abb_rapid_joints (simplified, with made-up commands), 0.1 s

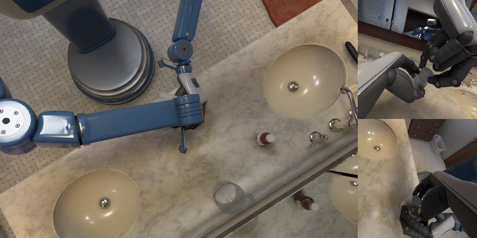R joints 93 -2 -110 72 -72 88 23, 696 139 209, 21 25 -94, -65 -68 -33, 33, tips 21 38 176, 34 92 178, 9 94 177, -14 61 79, -31 59 72. L joints 7 46 -38 114 -26 -26 124, 707 160 151, 51 -70 -50, -86 -40 -32, 42, tips 20 -33 176, 33 -96 178, 8 -97 177, -14 -61 79, -31 -59 72. Torso joints 545. Camera 780 104 1247, -8 5 -100, 52 85 0
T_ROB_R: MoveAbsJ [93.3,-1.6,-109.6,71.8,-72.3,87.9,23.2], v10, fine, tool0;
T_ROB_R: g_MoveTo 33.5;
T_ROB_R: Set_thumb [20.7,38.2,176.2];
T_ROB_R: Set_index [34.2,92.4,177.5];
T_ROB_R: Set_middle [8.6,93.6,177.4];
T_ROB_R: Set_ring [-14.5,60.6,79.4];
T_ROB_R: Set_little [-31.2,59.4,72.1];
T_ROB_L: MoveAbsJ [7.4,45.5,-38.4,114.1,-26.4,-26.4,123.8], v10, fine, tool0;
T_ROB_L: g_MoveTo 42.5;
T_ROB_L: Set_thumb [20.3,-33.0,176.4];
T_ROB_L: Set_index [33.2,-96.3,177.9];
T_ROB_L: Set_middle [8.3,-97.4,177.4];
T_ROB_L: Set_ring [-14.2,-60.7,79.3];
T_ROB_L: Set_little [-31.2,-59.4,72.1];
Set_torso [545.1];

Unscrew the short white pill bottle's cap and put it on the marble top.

T_ROB_R: MoveAbsJ [92.5,-1.3,-107.8,72.5,-74.3,89.3,24.0], v80, fine, tool0;
T_ROB_R: g_MoveTo 18.4;
T_ROB_R: Set_thumb [21.7,65.9,168.0];
T_ROB_R: Set_index [31.8,78.4,173.6];
T_ROB_R: Set_middle [8.4,79.2,171.7];
T_ROB_R: Set_ring [-14.8,60.5,79.6];
T_ROB_R: Set_little [-30.4,59.1,72.5];
T_ROB_L: MoveAbsJ [7.9,46.1,-38.8,114.5,-25.4,-26.8,123.7], v30, fine, tool0;
T_ROB_L: g_MoveTo 27.5;
T_ROB_L: Set_thumb [22.0,-64.2,167.7];
T_ROB_L: Set_index [31.5,-81.9,174.0];
T_ROB_L: Set_middle [8.0,-83.5,172.8];
T_ROB_L: Set_ring [-14.8,-60.5,79.6];
T_ROB_L: Set_little [-30.5,-58.8,72.7];
Set_torso [544.1];
